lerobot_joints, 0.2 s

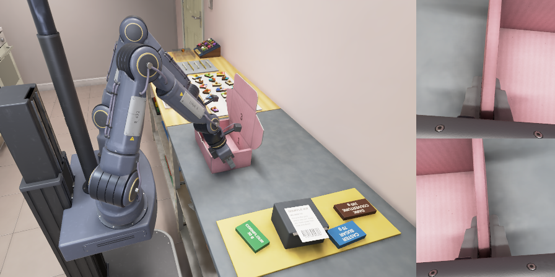R joints -58 42 -41 116 -11 15 35, 471 -64 29, 45 0 -90, 0 -100 0, 9. L joints -33 29 -30 121 -34 13 35, 471 176 23, 42 -1 -91, -2 -100 0, 9. Torso joints 467. Base. Camera 135 -818 708, 25 79 -56, 95 -31 0
{"right_j1.pos": -58.3, "right_j2.pos": 41.9, "right_j3.pos": -41.4, "right_j4.pos": 115.7, "right_j5.pos": -11.3, "right_j6.pos": 14.9, "right_j7.pos": 34.6, "right_grip.pos": 8, "left_j1.pos": -32.7, "left_j2.pos": 28.8, "left_j3.pos": -30.4, "left_j4.pos": 120.5, "left_j5.pos": -33.7, "left_j6.pos": 13.0, "left_j7.pos": 34.6, "left_grip.pos": 8, "t1.pos": 466.7, "forward.pos": 0.0, "left.pos": 0.0, "turn_left.pos": 0.0}

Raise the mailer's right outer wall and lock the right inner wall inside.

{"right_j1.pos": -58.4, "right_j2.pos": 41.7, "right_j3.pos": -41.5, "right_j4.pos": 115.6, "right_j5.pos": -11.3, "right_j6.pos": 15.1, "right_j7.pos": 34.5, "right_grip.pos": 7, "left_j1.pos": -32.6, "left_j2.pos": 28.5, "left_j3.pos": -30.2, "left_j4.pos": 120.4, "left_j5.pos": -33.4, "left_j6.pos": 13.4, "left_j7.pos": 34.3, "left_grip.pos": 7, "t1.pos": 465.2, "forward.pos": 0.1, "left.pos": 0.0, "turn_left.pos": 0.0}
